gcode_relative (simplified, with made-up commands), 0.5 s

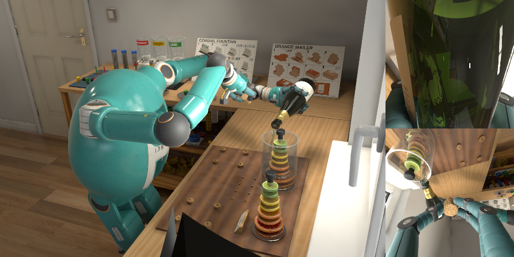R 434 112 359, 20 68 -71, -96 28 0, 18, tips 0 -18 144, 12 15 146, -12 19 146. L 627 314 277, 96 -27 0, -6 -20 98, 44, tips 0 36 143, 12 -25 143, -12 -24 143. Base. Camera 743 -1146 880, -34 83 -44, 93 35 -6

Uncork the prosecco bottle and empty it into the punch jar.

T1 G91 G1 X0.0 Y0.0 Z0.0 A0.0 B0.0 C0.0 S3.3
T2 G91 G1 X-0.6 Y-0.9 Z4.4 A1.6 B-0.4 C0.0 S29.1
